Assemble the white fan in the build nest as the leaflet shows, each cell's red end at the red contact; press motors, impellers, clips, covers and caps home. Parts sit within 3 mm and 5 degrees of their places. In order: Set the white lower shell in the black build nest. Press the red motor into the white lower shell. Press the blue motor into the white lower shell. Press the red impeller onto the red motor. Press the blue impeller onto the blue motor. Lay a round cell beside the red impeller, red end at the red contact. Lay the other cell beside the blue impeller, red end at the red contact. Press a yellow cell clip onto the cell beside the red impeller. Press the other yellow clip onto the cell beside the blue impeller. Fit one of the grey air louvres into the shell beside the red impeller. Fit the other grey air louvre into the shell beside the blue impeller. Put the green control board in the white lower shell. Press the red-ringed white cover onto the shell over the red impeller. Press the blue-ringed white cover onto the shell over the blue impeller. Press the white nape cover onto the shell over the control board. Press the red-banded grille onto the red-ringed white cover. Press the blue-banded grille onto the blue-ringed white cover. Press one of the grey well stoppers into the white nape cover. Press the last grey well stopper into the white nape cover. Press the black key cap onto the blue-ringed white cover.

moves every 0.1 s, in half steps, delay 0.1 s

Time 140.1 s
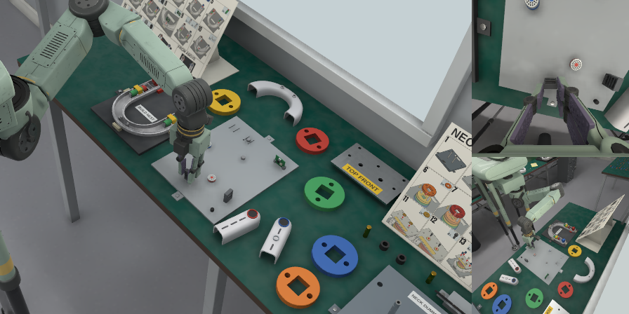C547 R499762486500600500585500448023e434694549

R479438550500504500500
R464444587500508500500
R451464616499510502500
R448484624499512502500
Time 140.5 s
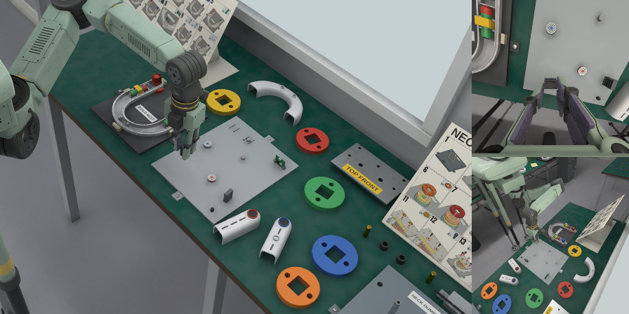C547 R493750498501600500583499444023e424691552

R447498627502512501500
R449500628502512501500e399532518
R449500628502512501500e409534511
R449502626501512503500
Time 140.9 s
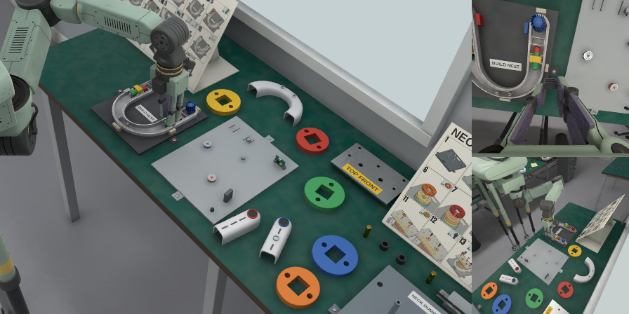C547 R482749525501600499578499437023e400697557

R449502626502512501500
R446502629502512501500
R447506627502512501500
R451514622502510501500
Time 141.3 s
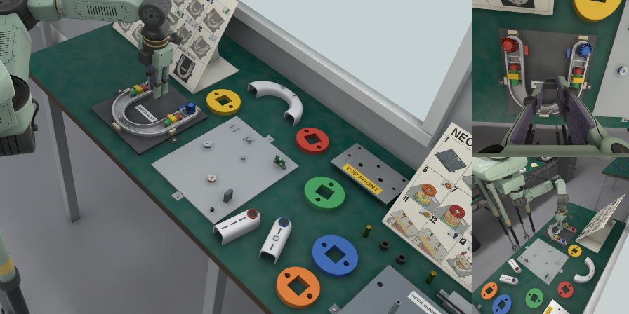C547 R471749552500600499572499431023e384703558

R463530595502508501500
R473540567
R488532534502502501500
R498516510
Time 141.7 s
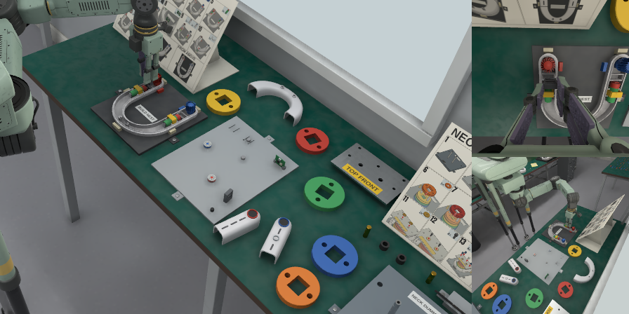C547 R464755570500600500569500427023e376708557

R502504501
hold
hold
R501502498
R499504497
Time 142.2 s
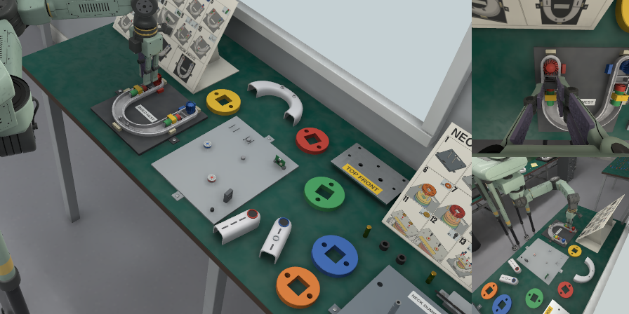C547 R464756571500600500568500427023e375709557

R498510499
R500516500
R500522500
R500520500
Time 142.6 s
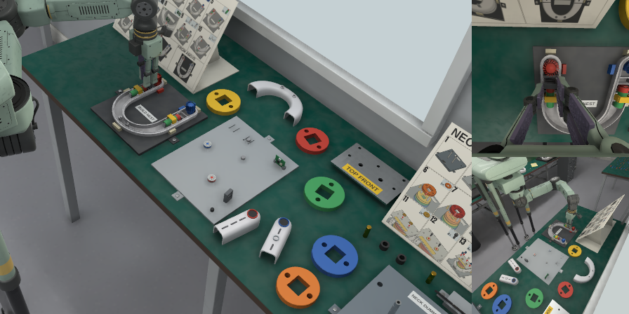C547 R464758570500600500568500427023e375709557

R500512500
R500504500
hold
hold
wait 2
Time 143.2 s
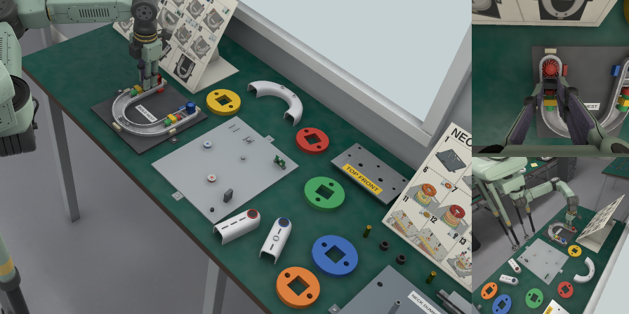C547 R464761570500600500568500427023e375711557

R499502502
hold
hold
R500502500500500500510
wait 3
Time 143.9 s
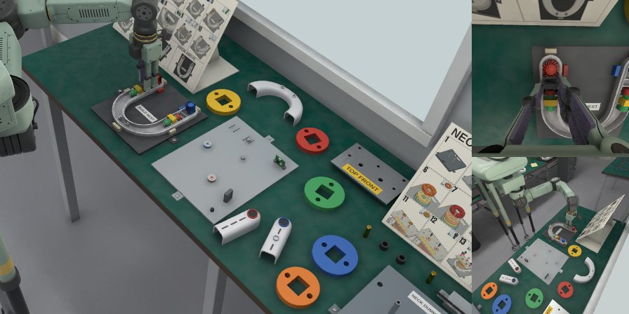C547 R464761570500600500568500427028e375711557

hold
hold
R501476498500502500500
R505452491500504500500
R527448457500516500500e528480504
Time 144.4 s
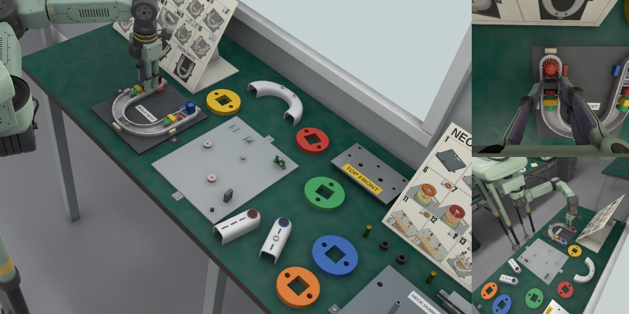C547 R463761570500600500568500427033e375710557

R549464420500528500500
R566480396500538500500
R568492391500542500500
R569498389500546500500
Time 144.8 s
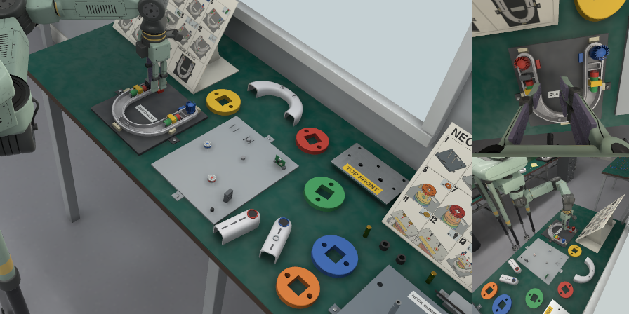C547 R472751556500600500554500416033e383706558

R569500387500550500500
R569500389500550500500
R569500389498552499500
R569500387498554499500e609504489
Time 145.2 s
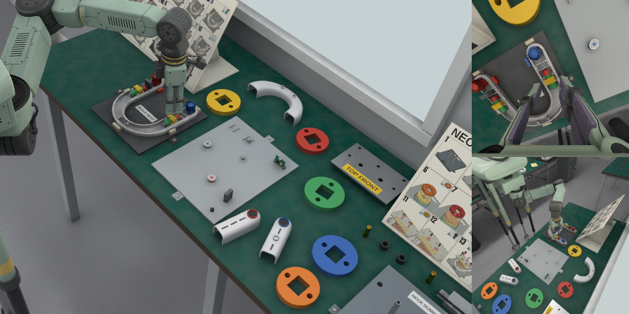C547 R487751533500600501522501403033e401704559

R568500391498552499500e609508483
R568500391498552499500
R568502391500550500500
R568500391500548500500
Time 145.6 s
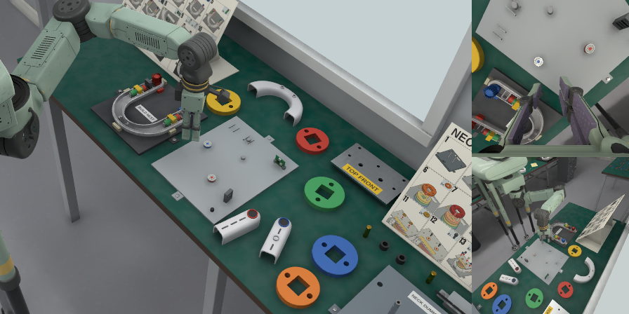C547 R500751512500600500488500401033e425705555

R569502389499546497500
R567506393499544497500
R564514396498540499500
R551528421500530500500
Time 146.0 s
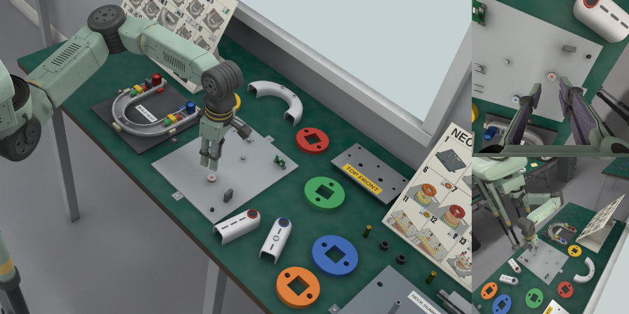C547 R516752486500600500451500413033e448704544

R531540450501518498500
R515532478499508497500
R504516495
hold
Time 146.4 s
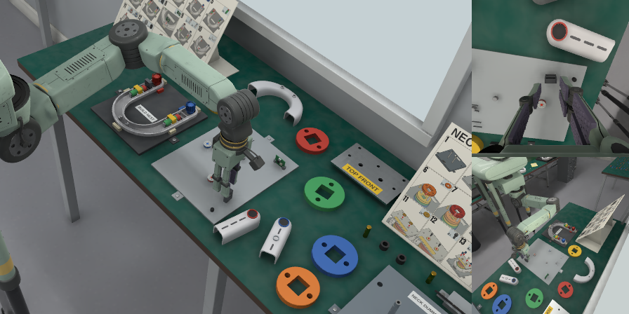C547 R523758474500600501438500422033e459707536

hold
hold
R500510500500502500500
R501520498
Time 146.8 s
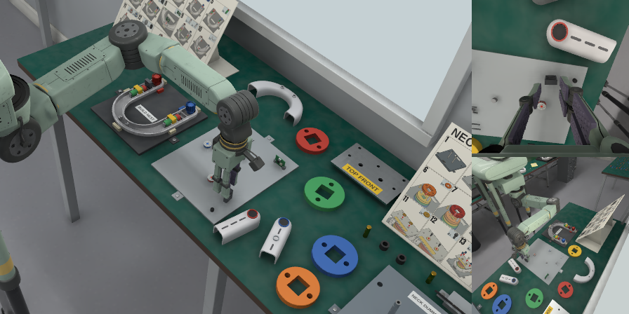C547 R523759474500600500438500422033e459707537

R501522498
R501516498500500500485
R500508500500498500500
hold
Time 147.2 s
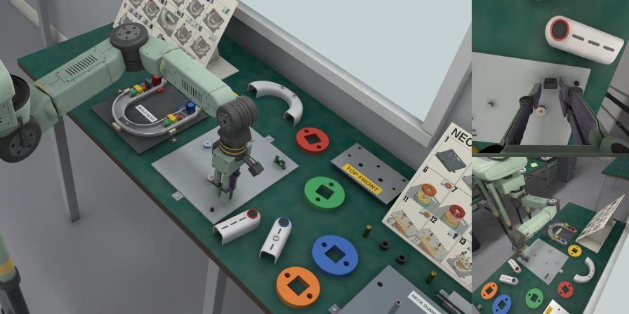C547 R523763473500600500437500422033e459709537

hold
hold
hold
R500498500500500500492
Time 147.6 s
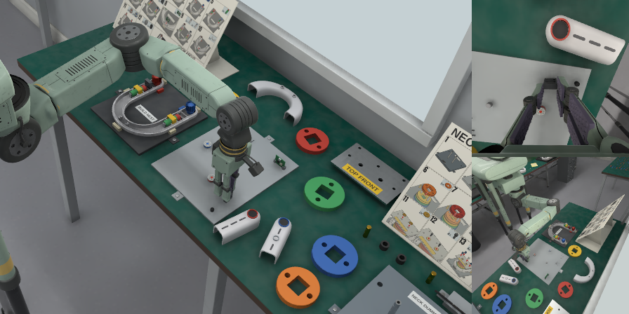C547 R523763474500600500438500422023e459709537

hold
hold
hold
R498476506500494500500
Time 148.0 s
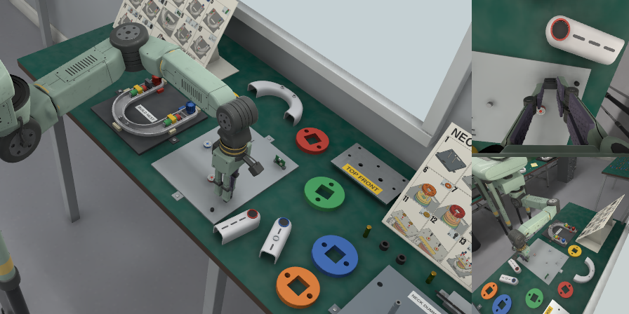C547 R523763474500600500438500422023e459709537

R491454518500484500500
R474448552500466500500e459480530
R457458587500450500500
R447474610500438500500
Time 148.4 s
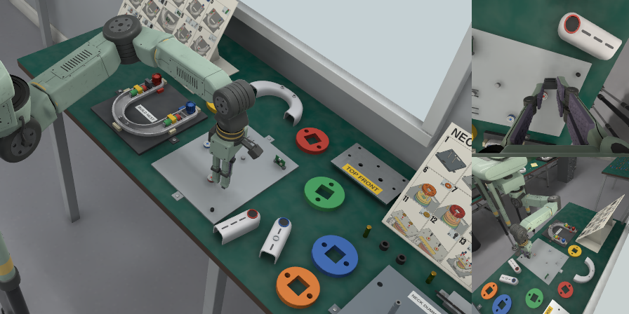C547 R520754481501600500452501412023e455705539

R444488616499432502500
R444498618499426502500
R443500620499422502500
R442500617502424501500
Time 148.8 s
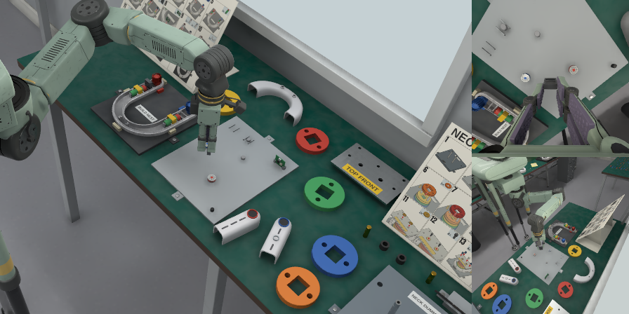C547 R508752505501600500501500400023e434703552

R441500619502424501500
R441504619500430500500
R445508614499438502500e411508516
R455518592501452503500
